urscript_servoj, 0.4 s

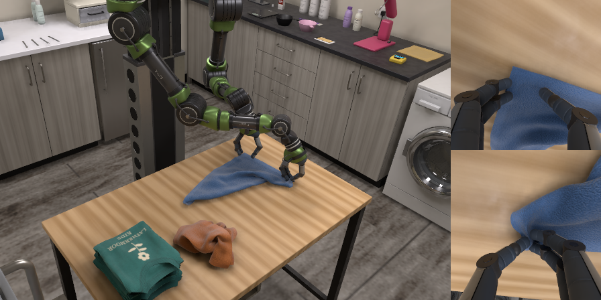R joints -38 31 63 -13 -56 -153, 595 162 839, -2 7 -100, -96 -28 0, 0, tips 0 -2 144, 12 14 145, -12 11 148. L joints -24 -23 128 -25 -71 -130, 369 127 849, 6 -13 -99, 93 37 1, 40, tips 0 29 146, 12 -30 147, -12 -27 147. Torso joints 637. Base. Camera 1392 -951 1851, -61 57 -56, 66 75 5
servoj([-0.6579, 0.5374, 1.1050, -0.2307, -0.9727, -2.6745]) # right
rq_move(255) # right
set_thumb([0.000, -0.002, 0.144]) # right
set_index([0.012, 0.014, 0.145]) # right
set_middle([-0.012, 0.011, 0.148]) # right
servoj([-0.4204, -0.4035, 2.2335, -0.4282, -1.2461, -2.2759]) # left
rq_move(174) # left
set_thumb([0.000, 0.029, 0.146]) # left
set_index([0.012, -0.030, 0.147]) # left
set_middle([-0.012, -0.027, 0.147]) # left
set_torso([0.637])
set_base([0.000, 0.000, 0.0000])

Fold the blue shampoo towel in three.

servoj([-0.6579, 0.5373, 1.1028, -0.2315, -0.9701, -2.6742]) # right
set_thumb([0.000, 0.012, 0.137]) # right
set_index([0.012, 0.007, 0.142]) # right
set_middle([-0.012, -0.006, 0.141]) # right
servoj([-0.3773, -0.3835, 2.2158, -0.3019, -1.1751, -2.6032]) # left
rq_move(176) # left
set_index([0.012, -0.028, 0.147]) # left
set_middle([-0.012, -0.028, 0.146]) # left
set_base([0.000, 0.000, 0.0001])
